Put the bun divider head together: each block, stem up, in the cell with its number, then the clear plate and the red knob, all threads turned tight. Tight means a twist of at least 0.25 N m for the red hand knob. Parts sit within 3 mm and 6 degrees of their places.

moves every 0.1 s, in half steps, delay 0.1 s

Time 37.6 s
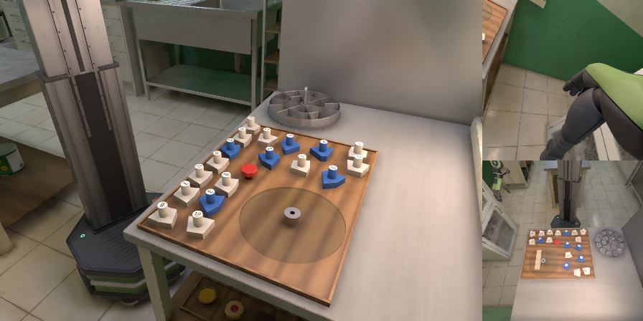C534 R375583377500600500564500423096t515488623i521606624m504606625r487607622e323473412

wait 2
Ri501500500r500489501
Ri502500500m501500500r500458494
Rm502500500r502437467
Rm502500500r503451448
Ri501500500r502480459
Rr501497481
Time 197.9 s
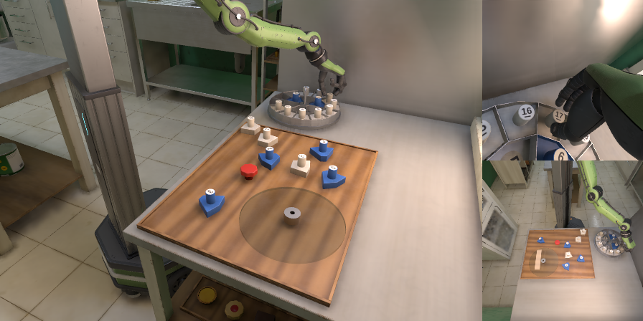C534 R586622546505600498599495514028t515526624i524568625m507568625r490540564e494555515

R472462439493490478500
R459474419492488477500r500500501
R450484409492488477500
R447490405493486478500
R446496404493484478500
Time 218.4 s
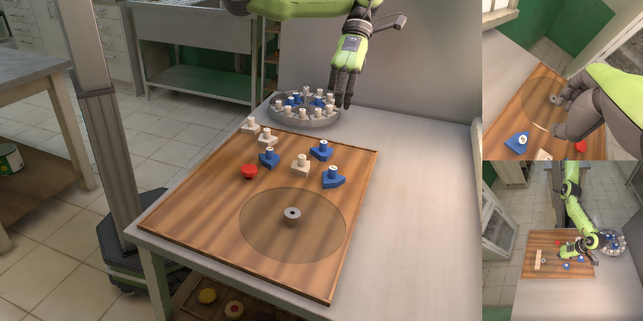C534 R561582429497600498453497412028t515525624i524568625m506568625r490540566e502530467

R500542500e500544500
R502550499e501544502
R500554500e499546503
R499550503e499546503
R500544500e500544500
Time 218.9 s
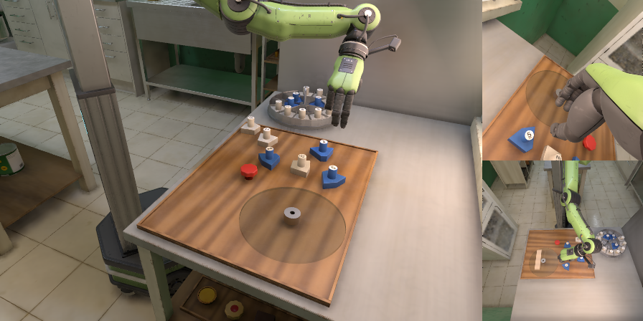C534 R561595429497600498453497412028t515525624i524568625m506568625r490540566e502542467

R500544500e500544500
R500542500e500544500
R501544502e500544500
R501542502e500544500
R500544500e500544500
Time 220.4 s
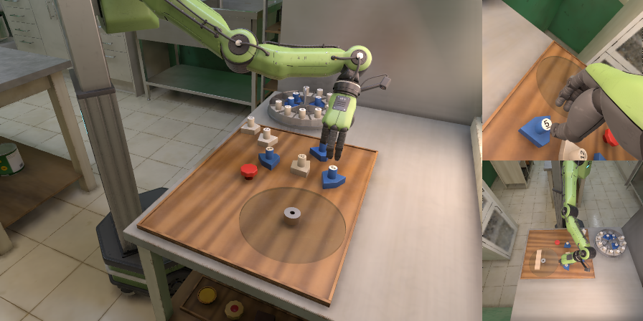C534 R561617429497600499453497412030t515525624i524569625m506569625r490540566e502564467

R501552502502500496500
R500546500502500496500i500501500
R500536500
R498530501501498497500
R498516501
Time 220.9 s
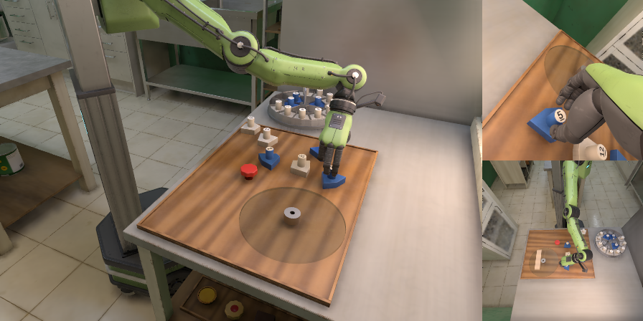C534 R562629429500600500453500412034t515522624i524571625m506571625r490540566e503566470

R500506500
hold
hold
Rt500503500i500496500m500496500
Rt500510500i500490500m500490500
Rt500504500i500498500m500498500r500500499
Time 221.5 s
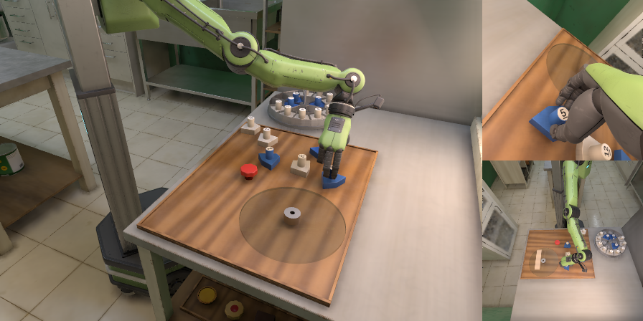C534 R562629429500600500454500411026t515526624i524567625m506567625r490540566e503566470

Ri500498500m500498500r500500499
Rt500503500i500496500m500496500r500499500
Rt500503500i500495500m500495500r500500501
Rt500504500
Rt500503499m500498499
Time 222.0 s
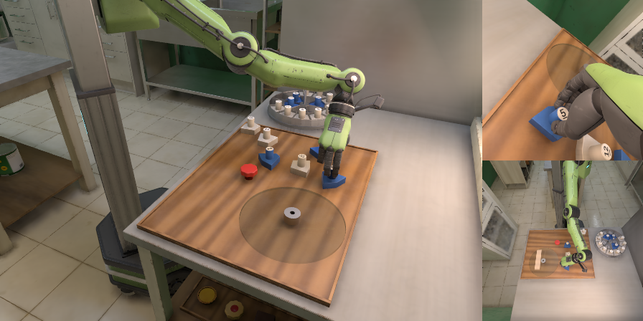C534 R562629429500600500454500411019t515529624i524562626m507563626r490540566e503566470

Rt501510497i499496498m500495498r500500497
Rt501516495i498492497m499493496
R500494500t501516495m499492496r500500497
R500468500499500503500i499492498r500500497
R502440503498500504500m500493498r500500497
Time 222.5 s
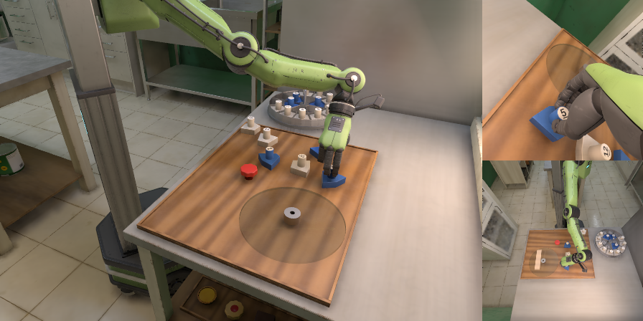C534 R562627429499600500454500411016t515531624i523561625m506562625r490540563e502565470

R508422516499492506500r500500497
R511422531499482506500r500500497
R516442547501474504500
R519468562503466505500m500492497r500501497
R519482569505462504500
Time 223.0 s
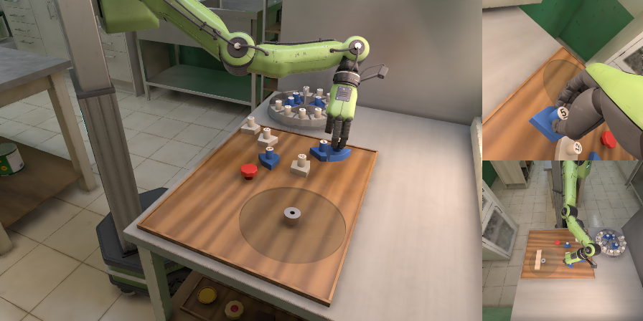C534 R565611439495600499471498404016t515531624i524561625m506562625r490541558e500567468

R518486567504464502500
R515490567504464502500r500501499
R512492566506462501500
R512494566506462501500
R511494567506464501500
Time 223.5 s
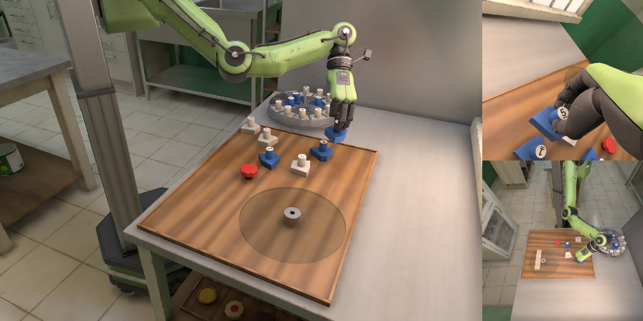C534 R569608456493600501505501400016t515531624i524561625m506562625r490542556e498573471

R509494568506464501500
R508496567504464499500
R508496567504462499500
R505496566504462499500
R503494567504464499500
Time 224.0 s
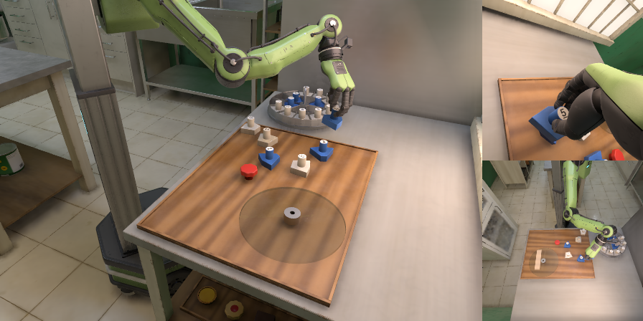C534 R570607474492600502539505408016t515531624i524561625m506562625r490542556e496578475

R503494567504464499500
R504494569504462499500
R503494570503462501500
R501492571504464499500
R499490572503464498500
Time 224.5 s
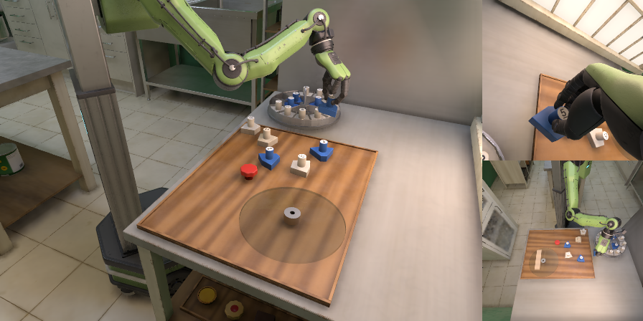C534 R571605492492600502568507427016t515531624i524561625m506562625r490542556e494582481

R498490570503464498500
R498490570502462499500
R499488572502462499500
R499486575502462496500
R496486574502464496500
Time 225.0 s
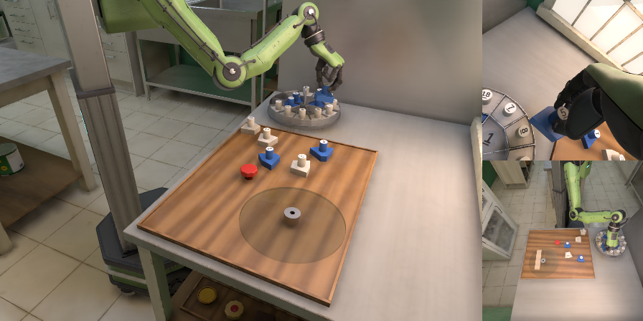C534 R571602511494600501589506455016t515531624i524561625m506562625r490542556e493586490

R494488575501464497500
R496490577501464497500
R496490577501464497500
R494490578501464497500
R492494579499462496500
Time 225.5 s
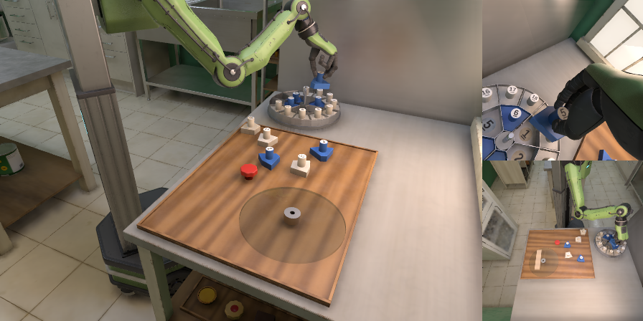C534 R569599531496600500599504487016t515531624i524561625m506562625r490542556e492589502

R491500578499462496500
R490504576499464496500
R490510569499468496500
R491514556499474496500
R496510534501486497500
